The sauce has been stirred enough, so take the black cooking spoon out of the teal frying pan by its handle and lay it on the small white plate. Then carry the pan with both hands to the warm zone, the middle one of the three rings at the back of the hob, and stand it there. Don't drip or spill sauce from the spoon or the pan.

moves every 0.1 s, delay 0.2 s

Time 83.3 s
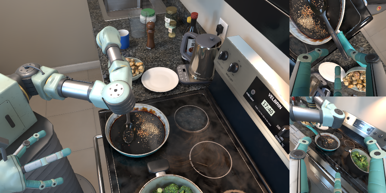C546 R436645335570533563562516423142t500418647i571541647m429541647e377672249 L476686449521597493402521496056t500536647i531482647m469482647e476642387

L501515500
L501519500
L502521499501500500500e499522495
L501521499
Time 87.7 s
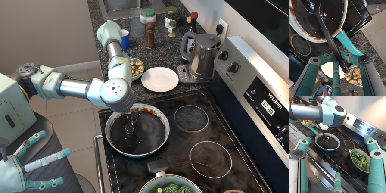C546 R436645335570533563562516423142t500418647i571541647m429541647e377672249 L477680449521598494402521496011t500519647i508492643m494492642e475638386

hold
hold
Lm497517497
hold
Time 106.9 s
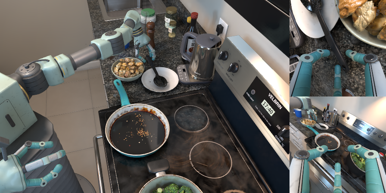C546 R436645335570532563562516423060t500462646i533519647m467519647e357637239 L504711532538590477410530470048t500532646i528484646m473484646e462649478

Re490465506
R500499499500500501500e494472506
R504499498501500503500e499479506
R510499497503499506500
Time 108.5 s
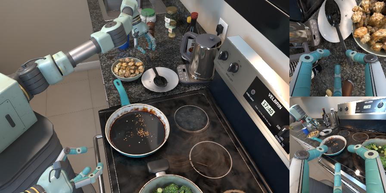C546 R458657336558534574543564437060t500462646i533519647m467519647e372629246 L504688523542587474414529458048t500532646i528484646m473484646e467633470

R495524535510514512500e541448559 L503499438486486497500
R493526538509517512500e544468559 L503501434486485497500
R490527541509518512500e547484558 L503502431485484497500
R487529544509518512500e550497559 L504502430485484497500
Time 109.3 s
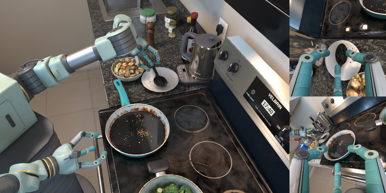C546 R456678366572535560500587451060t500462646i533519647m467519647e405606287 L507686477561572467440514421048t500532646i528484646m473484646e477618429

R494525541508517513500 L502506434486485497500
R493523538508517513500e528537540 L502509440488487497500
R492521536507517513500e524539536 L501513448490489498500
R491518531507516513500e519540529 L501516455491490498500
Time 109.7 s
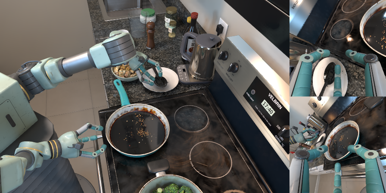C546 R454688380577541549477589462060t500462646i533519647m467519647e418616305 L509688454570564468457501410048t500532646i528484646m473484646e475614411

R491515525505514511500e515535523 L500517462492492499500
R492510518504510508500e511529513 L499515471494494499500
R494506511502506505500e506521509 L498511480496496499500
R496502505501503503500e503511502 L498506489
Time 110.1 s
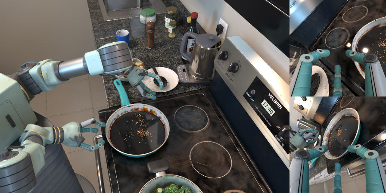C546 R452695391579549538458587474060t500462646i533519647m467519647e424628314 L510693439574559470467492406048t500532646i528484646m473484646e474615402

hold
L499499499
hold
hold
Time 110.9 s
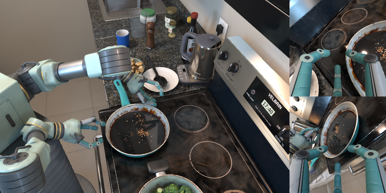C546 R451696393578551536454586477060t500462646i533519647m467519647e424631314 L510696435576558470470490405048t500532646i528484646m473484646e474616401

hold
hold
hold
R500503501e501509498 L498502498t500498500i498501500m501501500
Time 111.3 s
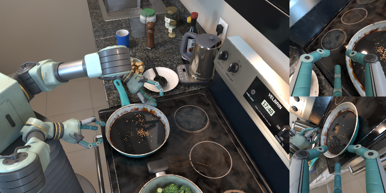C546 R451696393578551536454586477060t500462646i533519647m467519647e424631314 L510696435576558470470490405048t500532646i528484646m473484646e474616401

R502507502e502518497 L498506496t500495500i496502500m503502500
R504512504e504530493 L498512494
R506515504e504536491 L499514492t500495500i496502500m503502500
R506517505e503542491 L499517491t500496500i496502500m503502500
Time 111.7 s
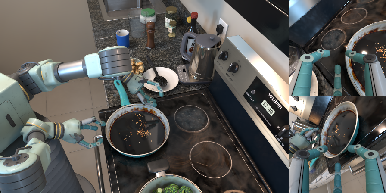C546 R451697393578551536454586477060t500462646i533519647m467519647e425633314 L510697435576558470470490405045t500530646i526485646m474485646e474616401

R506518505e502543491 L498518491t500496500i496502500m503502500
R506518506e500541492 L498518491m503502500
R506517506e499534497 L498517492t500496498i495503498m505503498
R505515505e499525498 L498514493t500500501i499500500m502501500
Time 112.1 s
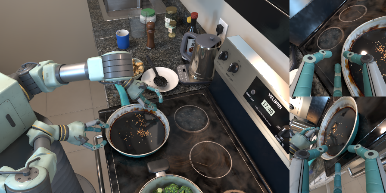C546 R454703395578552536454586477060t500462646i533519647m467519647e426646312 L510703432576558470470490405035t500525646i522487646m477487646e476621400

R503512504e498522499 L498511494t500497499i496503499m504502499
R501507502 L498506496t500493498i492505497m507504497
Lt500501500i501499501m499500501
L498500499
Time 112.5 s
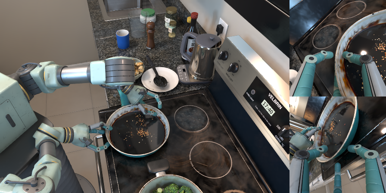C546 R456709397578551536454586477060t500462646i533519647m467519647e425658311 L510709429576558470470490405027t500522646i518490646m481489645e477625399

hold
hold
hold
Li501500500
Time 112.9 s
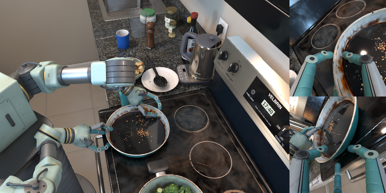C546 R457710397578551536454586477060t500462646i533519647m467519647e425659311 L510710429576558470470490405029t500523646i519489647m480489646e477626399

Rt500511502i497498500m507496502
Rt500512501
Rt500514500m507496502
Rt500517497m508495501
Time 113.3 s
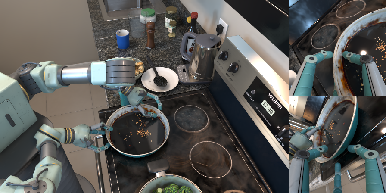C546 R457710397578551536454586477054t500467647i532518647m469517648e425659311 L510710429576558470470490405030t500523646i520488647m480489646e477626399

Rt500517496i499500500m509495499
Rt500517495m510494498
Rt500516495m511494498
Rt500515496
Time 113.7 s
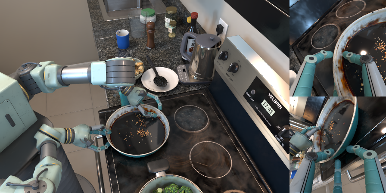C546 R457709397578551536454586477033t500485646i530517646m479512649e425658311 L510710429576558470470490405030t500523646i520488647m480489646e477626399

Ri500498500
Rt500515495i500495500m505496498
Rt500516494i500493501m507494497
Rt500516493i500491500m509491495
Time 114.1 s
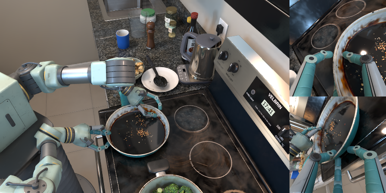C546 R457709397578551536454586477026t500489647i529519647m486509648e425658311 L510710429576558470470490405030t500523646i520488647m480489646e477626399

Ri501489500m510490494
hold
Lt500496500i496503500m504502500
hold
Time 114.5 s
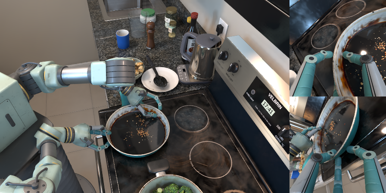C546 R457709397578552536454586478024t500488648i529518647m489508647e425658311 L510710429576558470470490405030t500523646i520488647m480489646e477626399

Lt500496500i496503500m504502500
Lt500496500i495502500m504502500
Ri500500498m495500502 Lt500496500i495502500m504502500
Ri501500497m493499502 Lt500496500i495502500m504502500
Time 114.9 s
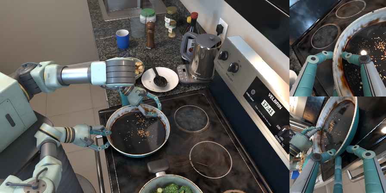C546 R457709397578552536453585478023t500487649i529517648m491507646e425658311 L510710429576558470470490405023t500519646i517491647m483491647e477626399

Ri502501497m490499503 Lt500496500i495503500m504502500
Ri501499498m491496502 Lt500496500i495503500m504502500
Ri501497500m496493500 Lt500501500i495503500m504503500
Ri500495502m503491498 Li495503500m505503500
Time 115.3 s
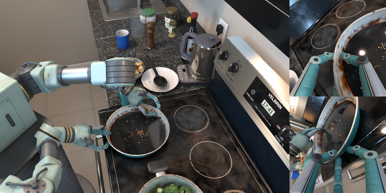C546 R457709397578551536454586478026t500490648i529519645m485509648e425658311 L509710429576558470470490405013t500515646i512493647m487493647e477626399

Li495503500m505503500
Ri499498502 Lm505503500
Ri499496502 Lt500496498i494504496m506503496
Ri499495502m504494498 Lt500485493i482510486m518510487
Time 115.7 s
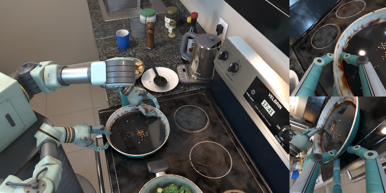C546 R457709397578552535454586477028t500489648i530519646m481507649e425658311 L510710429576558470470490405006t500516647i506496648m492496647e477626399

Ri500493502 Lt500477488i472516476m527515477
Ri500491501 Lt500476486i470517473m530516474
Ri501489499
hold
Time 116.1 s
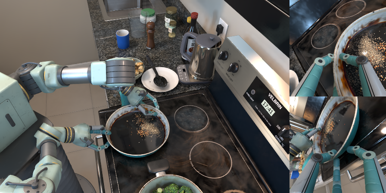C546 R457709397578552535453586477028t500489648i529519648m481507649e425658311 L510710429576558470470490405000t500512645i504498646m494497646e477626399

hold
R497501500 L498497499
R497499499 L498495499
R497495499 L498492499
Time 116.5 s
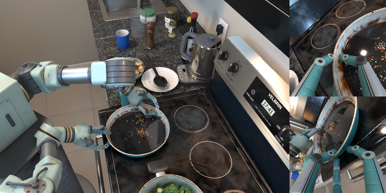C546 R457709397578552535453585477028t500489648i529518648m481506649e425658311 L510710429576558470470490405000t500511645i504497646m494497646e477626399

R498491499 L499489500
R498487500 L499486500
R498483500 L499484500
R497481500 L498484500
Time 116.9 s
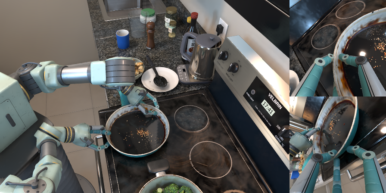C546 R457708396577553535452585477027t500491647i529519648m481508649e425656311 L509708429575558469469490405000t500511645i504497646m494497646e476624398

R496481500i500496497 L497486500
R497485500i502496497 L497488500
R497489500i503494497 L498491500
R498493499i502491498m504490497 L499494500
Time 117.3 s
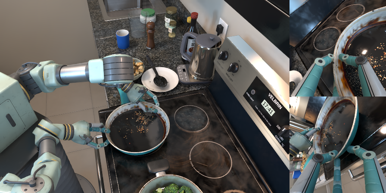C546 R457703397577553535453585477027t500493647i530520647m481510650e426652311 L509704429575558469469490405000t500511645i504497646m494497646e475620398

Rt500511494i501487499
R498496499i498485499m506489496
L497497499500499500500
hold
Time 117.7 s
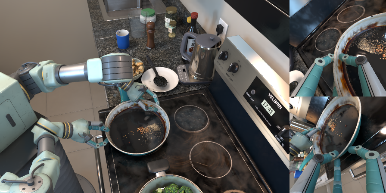C546 R457702397577552535453585477027t500494646i531521645m480510650e426652310 L510703429576558470470490405000t500511645i504498646m495497646e475620397

L497497499
hold
hold
hold
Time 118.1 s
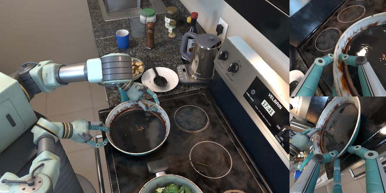C546 R457702396578552535453585477027t500493647i531520646m480509650e426652310 L510703429576558470470490405000t500511645i504497646m495496646e475620397

hold
Ri497494501
Ri496492501
Ri496489501
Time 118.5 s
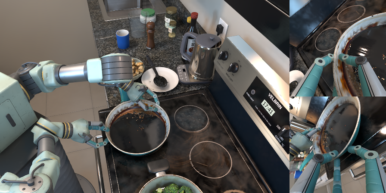C546 R457702396578552535453585477027t500493647i531520646m480509650e426652310 L510703429576558470470490405000t500511645i504497646m495496646e475620397

Ri496483499 Lm528517475
Ri494482498m507491496
Ri494482496
hold
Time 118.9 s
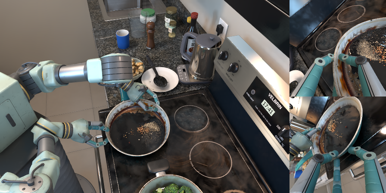C546 R457702396577552535453585477027t500493647i528523648m480508650e426652310 L510703429576558470470490405000t500511645i505497646m495496646e475620397

hold
hold
hold
hold
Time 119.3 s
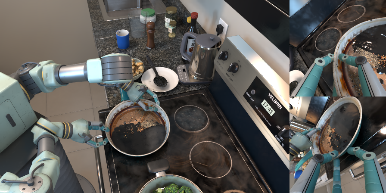C546 R457702396578552535453585477026t500493647i527522647m480508650e426652310 L510703429576558470470490405000t500511645i505497646m495496646e475620397

hold
hold
hold
hold
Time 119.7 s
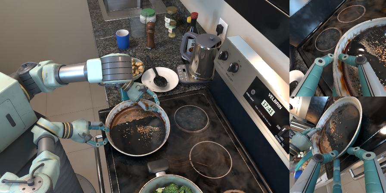C546 R457702396578552535453585477026t500493647i526522647m480508650e426652310 L510703429576558470470490405000t500511645i505497646m495496646e475620397

hold
hold
hold
hold
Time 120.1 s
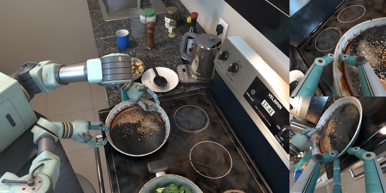C546 R457702396578552535453585477026t500493647i526522647m480508650e426652310 L510703429576558470470490405000t500511645i505497646m495496646e475620397

hold
hold
Lm528517474
hold
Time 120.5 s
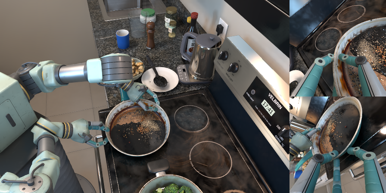C546 R457702396578552535453585477026t500493647i526522647m480508650e426652310 L510703429576558470470490405000t500511645i505497646m495496646e475620397

hold
hold
hold
hold
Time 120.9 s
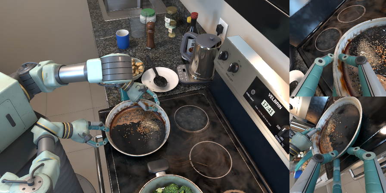C546 R457702396578552535453585477026t500493647i526522647m480508650e426652310 L510703429576558470470490405000t500511645i505497646m495496646e475620397

hold
hold
hold
hold
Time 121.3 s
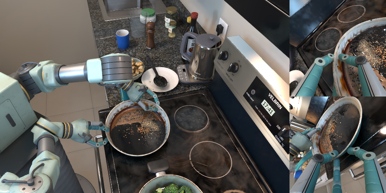C546 R457702396578552535453585477026t500493647i526522647m480508650e426652310 L510703429576558470470490405000t500511645i505497646m495496646e475620397

hold
hold
hold
hold
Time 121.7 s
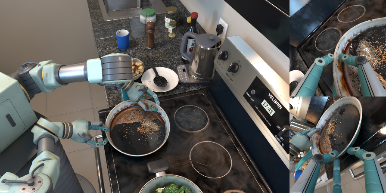C546 R457702396578552535453585477026t500493647i526522647m480508650e426652310 L510703429576558470470490405000t500511645i505497646m495496646e475620397

hold
hold
hold
hold
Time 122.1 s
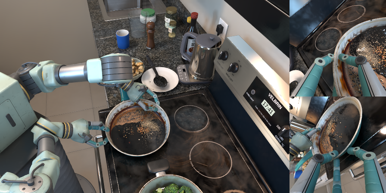C546 R457702396578552535453585477026t500493647i526522647m480508650e426652310 L510703429576558470470490405000t500511645i505497646m495496646e475620397

hold
hold
hold
hold
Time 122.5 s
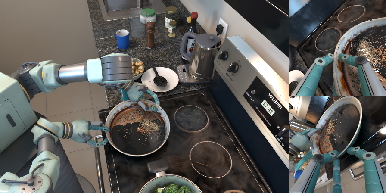C546 R457702396578552535453585477026t500493647i526522647m480508650e426652310 L510703429576558470470490405000t500511645i505497646m495496646e475620397

hold
hold
hold
hold
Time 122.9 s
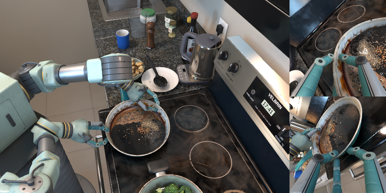C546 R457702396578552535453585477026t500493647i526522647m480508650e426652310 L510703429576558470470490405000t500511645i505497646m495496646e475620397

hold
hold
hold
hold
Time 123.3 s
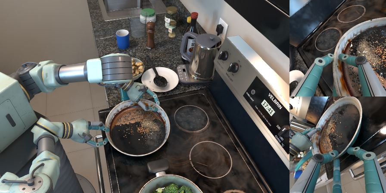C546 R457702396578552535453585477026t500493647i526522647m480508650e426652310 L510703429576558470470490405000t500511645i505497646m495496646e475620397

hold
hold
hold
hold
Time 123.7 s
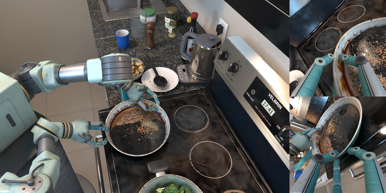C546 R457702396578552535453585477026t500493647i526522647m480508650e426652310 L510703429576558470470490405000t500511645i505497646m495496646e475620397

hold
hold
hold
hold
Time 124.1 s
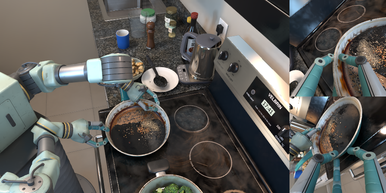C546 R457702396578552535453585477026t500493647i526522647m480508650e426652310 L510703429576558470470490405000t500511645i505497646m495496646e475620397

hold
hold
hold
hold
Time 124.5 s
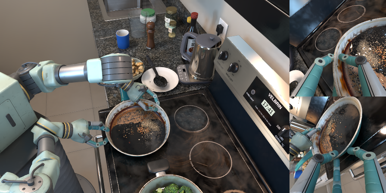C546 R457702396578552535453585477026t500493647i526522647m480508650e426652310 L510703429576558470470490405000t500511645i505497646m495496646e475620397

hold
hold
hold
hold
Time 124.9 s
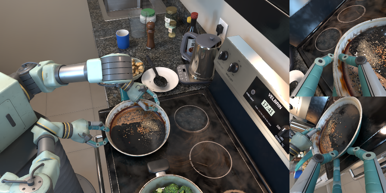C546 R457702396578552535453585477026t500493647i526522647m480508650e426652310 L510703429576558470470490405000t500511645i505497646m495496646e475620397

hold
hold
hold
hold
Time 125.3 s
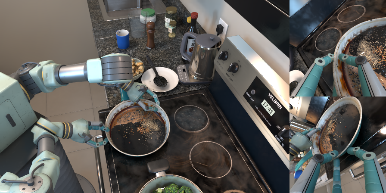C546 R457702396578552535453585477026t500493647i526522647m480508650e426652310 L510703429576558470470490405000t500511645i505497646m495496646e475620397

hold
hold
hold
hold
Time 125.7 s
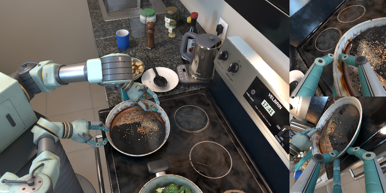C546 R457702396578552535453585477026t500493647i526522647m480508650e426652310 L510703429576558470470490405000t500511645i505497646m495496646e475620397

hold
hold
hold
hold
